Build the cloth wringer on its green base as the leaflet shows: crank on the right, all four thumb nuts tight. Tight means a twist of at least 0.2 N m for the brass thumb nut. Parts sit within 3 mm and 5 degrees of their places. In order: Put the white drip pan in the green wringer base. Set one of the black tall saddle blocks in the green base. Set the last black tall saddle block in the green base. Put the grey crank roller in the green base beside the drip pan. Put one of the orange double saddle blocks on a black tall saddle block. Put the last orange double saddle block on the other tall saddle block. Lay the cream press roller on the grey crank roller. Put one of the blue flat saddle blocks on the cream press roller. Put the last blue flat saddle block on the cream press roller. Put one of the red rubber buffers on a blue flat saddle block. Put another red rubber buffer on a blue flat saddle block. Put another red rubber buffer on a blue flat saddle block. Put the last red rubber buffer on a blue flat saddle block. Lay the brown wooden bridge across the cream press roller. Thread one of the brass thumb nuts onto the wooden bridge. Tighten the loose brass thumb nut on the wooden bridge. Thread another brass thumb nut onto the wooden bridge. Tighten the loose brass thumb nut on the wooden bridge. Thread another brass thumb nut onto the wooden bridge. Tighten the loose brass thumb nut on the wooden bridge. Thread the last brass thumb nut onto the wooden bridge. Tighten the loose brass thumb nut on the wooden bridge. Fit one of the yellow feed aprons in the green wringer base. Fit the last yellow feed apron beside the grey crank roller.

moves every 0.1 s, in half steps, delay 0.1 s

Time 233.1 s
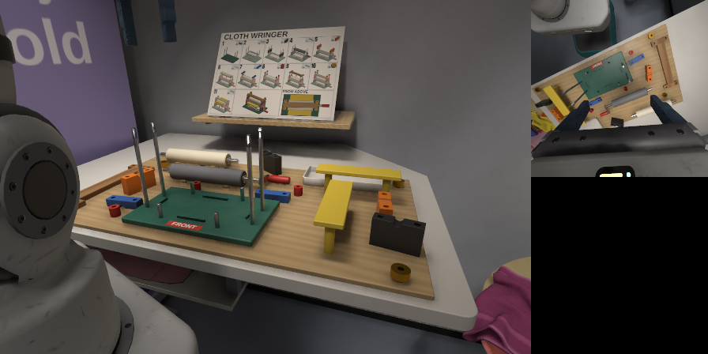C522 R448496393500600499421501562110e446422301

hold
R500506500
R500520500e500518500
R500536500e500536500
R500546500e500546500
R500546500e500544500
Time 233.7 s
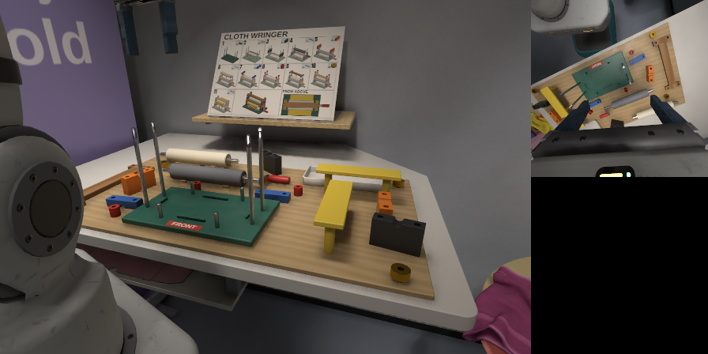C522 R448501393500600499421501562110e446425301

R500540500e500542500
R500524500e501534498
hold
hold
hold
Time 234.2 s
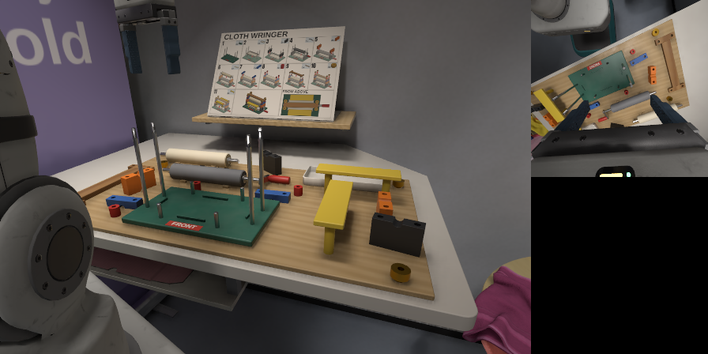C522 R448508393500600499421501562110e446435301

hold
hold
R510506503500504500460
R523512508500508500460
R545524518500514500460
R563534527500522500460
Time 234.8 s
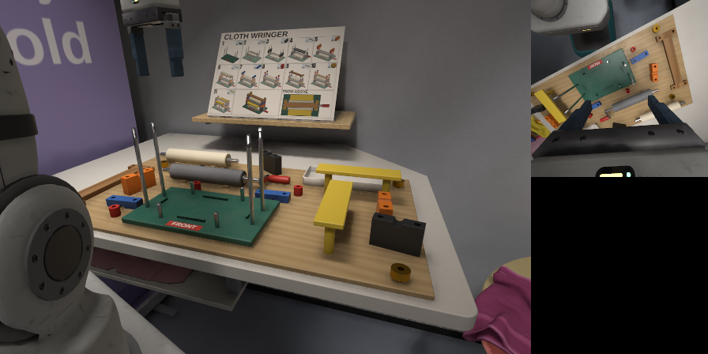C522 R451510394500600499424501565097e446434302

R584544535500530500460
R597550538500534500460
R605554540500536500460
R607554541501536498460
R607554541501536498461
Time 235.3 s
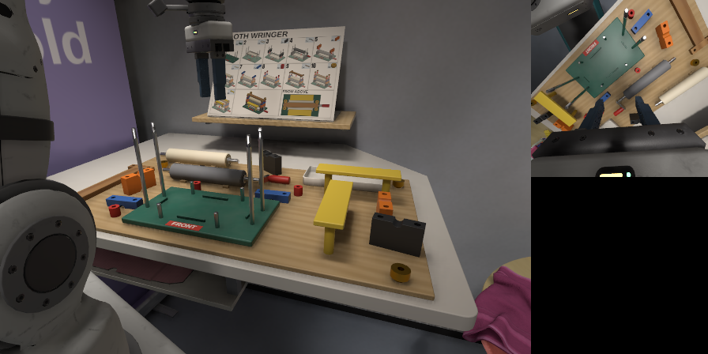C522 R475522403499600499445501584052e451436315

R605552540501536498500
R607554543501536498500
R607554543501536498500
R607554543501538498500
R605554540502538499500
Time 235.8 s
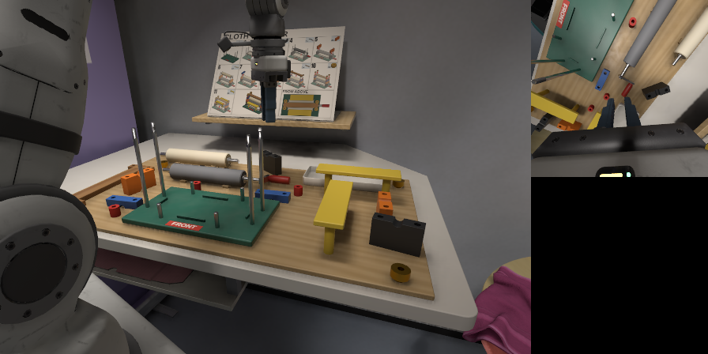C522 R503537414499600498475501597017e464444334

R605554540502536499500
R605554540500536500500
R605554542500536500500
R605554542501536498500
R597548538501534498500
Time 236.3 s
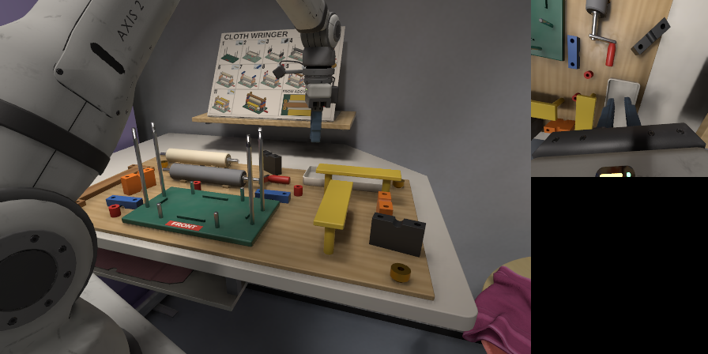C522 R530551424498600499509501600017e481458350

R586546535501530498500
R565544528502522499500
R545544518502516499500
R524534511
R509524504
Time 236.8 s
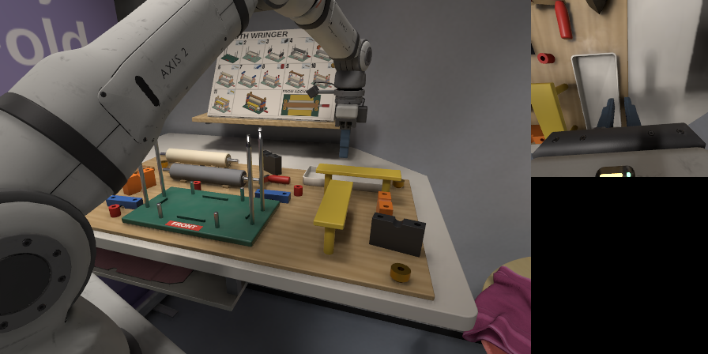C522 R548563431498600499530501595017e494475360

R499512502
hold
hold
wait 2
R502508494500502500500
R503518490
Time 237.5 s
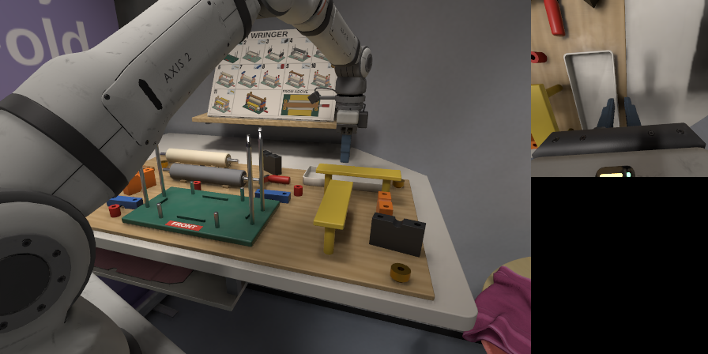C522 R548565431499600500530501595017e495477361

R503528490
R502534492501500498500
R499530496
R501518498
R500508500
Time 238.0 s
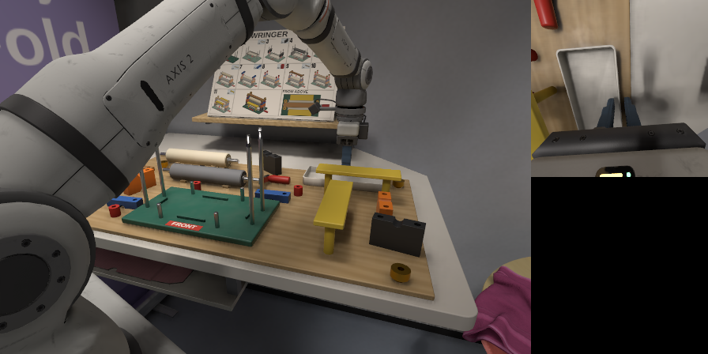C522 R549572429500600500531500595017e496478361

hold
hold
R500500500502500501483
hold
R500500500500500500500
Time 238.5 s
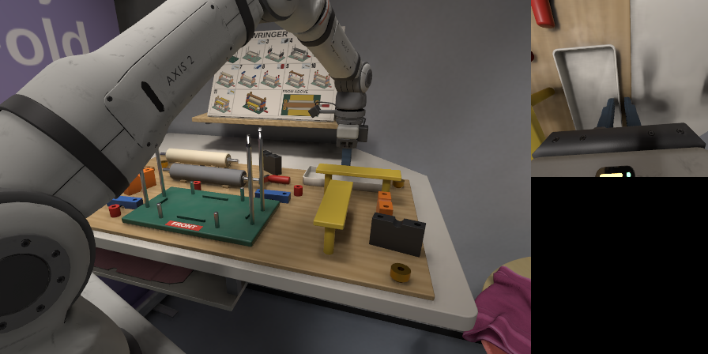C522 R549574430500600500531500595017e496479361

hold
hold
hold
R499494498
R499484498
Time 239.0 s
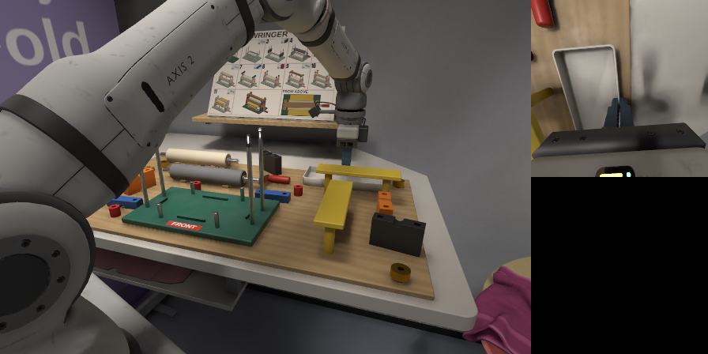C522 R549574430500600500531500595003e497479361

R500468500
R500448500
R500440500
R500442500
R500456500
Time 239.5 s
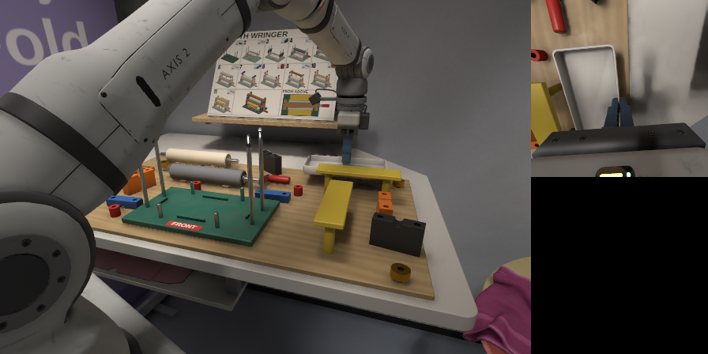C522 R549564429500600500531500595002e495475359

R498470499
R500484500
R500492500
hold
hold
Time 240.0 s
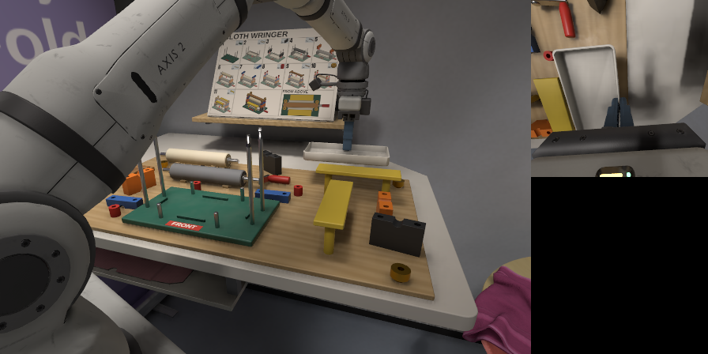C522 R549557430500600500531500595002e494473358

R499486498
R495472497
R478452490
R458442481
R429438465
R408442455498502501500
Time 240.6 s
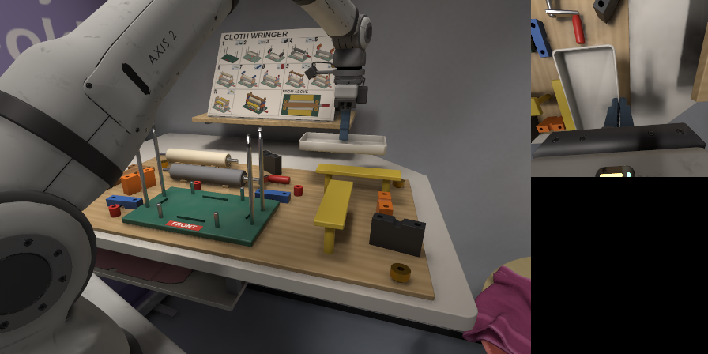C522 R544549428500600501531500595002e490467355

R399446451
R397448452
R397448450
R395446450
R395448450499502502500
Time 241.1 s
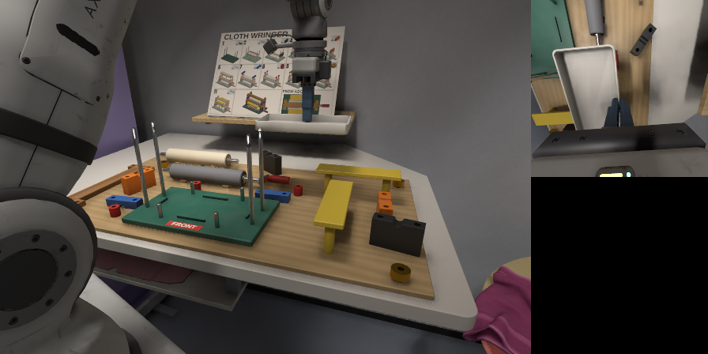C522 R519535415500600500531500595002e473448339

R397448450
R397448452
R397450452498502501500
R395464450
R397482450
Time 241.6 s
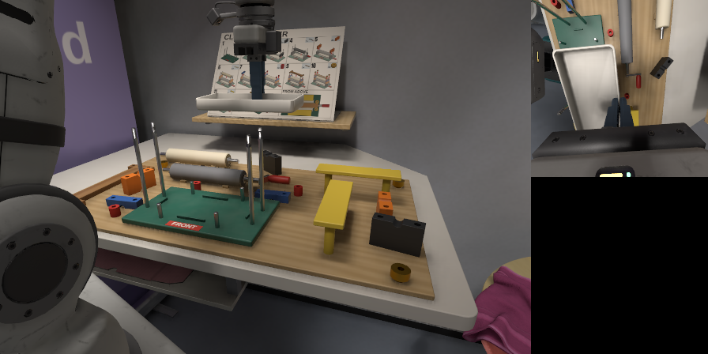C522 R492521402500600500533500595002e457438320

R412516458499500504500
R430550469
R455588482
R474610489
R489616495
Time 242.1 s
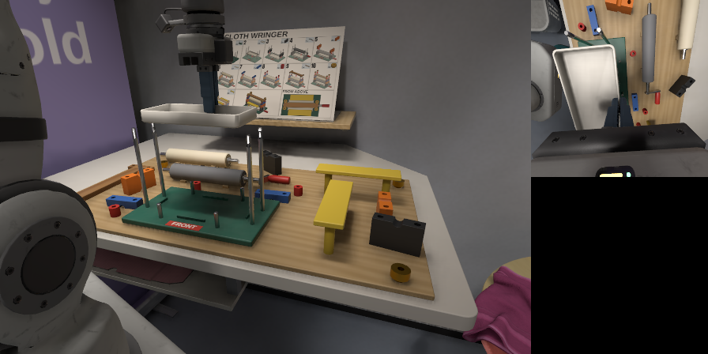C522 R472526393499600499533501594002e450435310

R498608499
R500588500
R500568500
R500546500
R501528498
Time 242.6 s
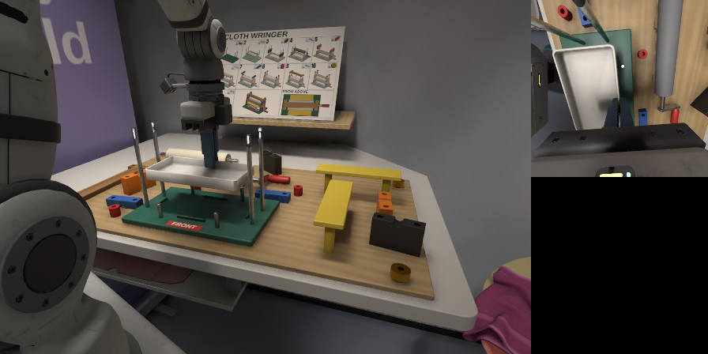C522 R470555392498600499533501594002e453438322

R501512498
hold
hold
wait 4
R500510500
R500520500499502498500
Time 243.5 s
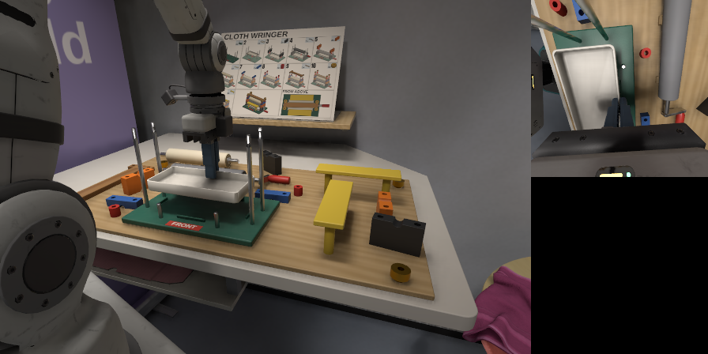C522 R470559392498600499533501594002e454439324

R500532500
R498534499
R498528499
R500516500
R500512500
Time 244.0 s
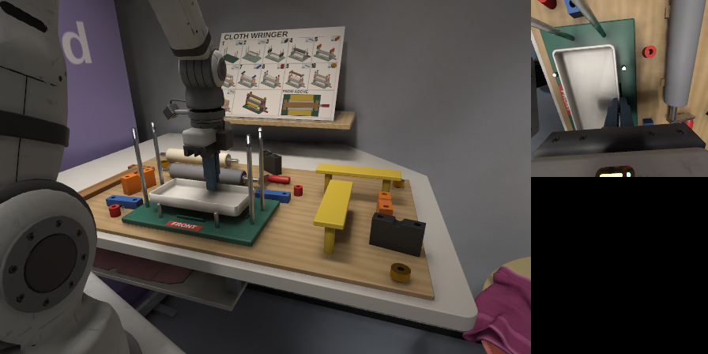C522 R470566392499600499534502594002e454441329

R500514500
R500516500
R500512500
R500514500
hold
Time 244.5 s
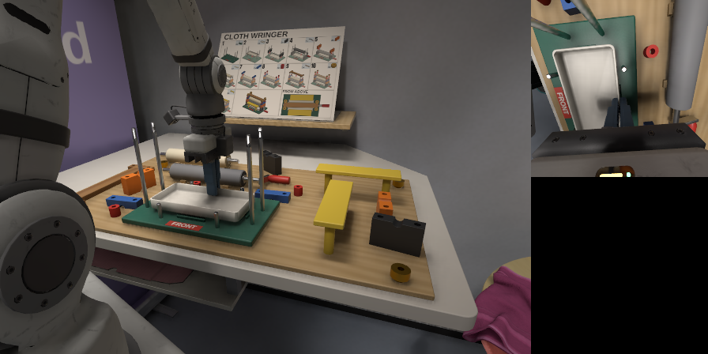C522 R470568392500600499534501594002e455441331

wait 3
R500506500
R501500498
R501496498
R501492498501498498500
hold
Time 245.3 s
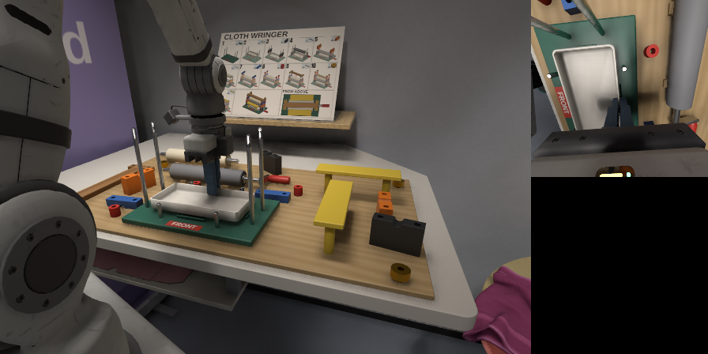C522 R470568392500600499534501594002e455441331

hold
hold
R498502499499500502500
R497504497
R499506498
R500506500498500499500
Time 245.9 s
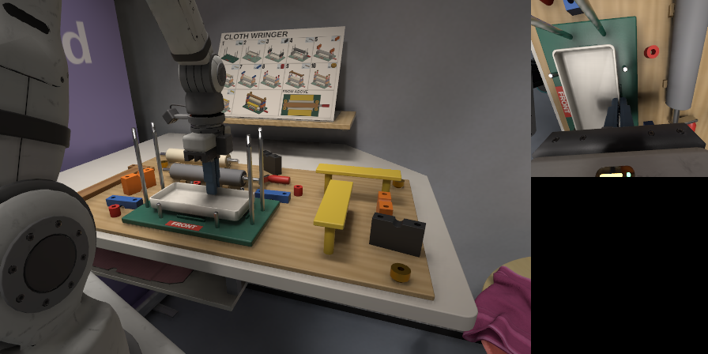C522 R470568392500600499533501594002e455441330

R500508500
R500510500
hold
hold
hold
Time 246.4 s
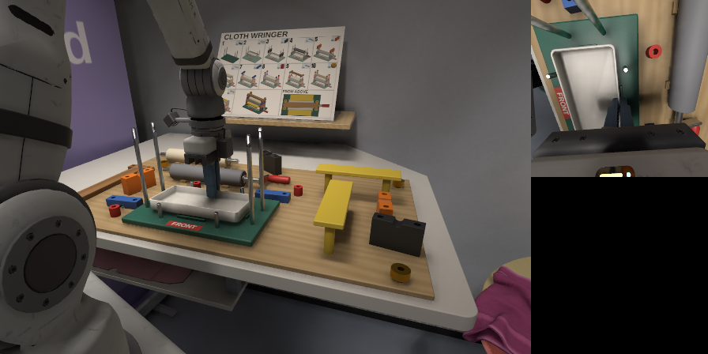C522 R470569392499600497533503594003e455442332

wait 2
R500502500
R502500501502500499500
hold
R501502502
hold
R500502500
hold
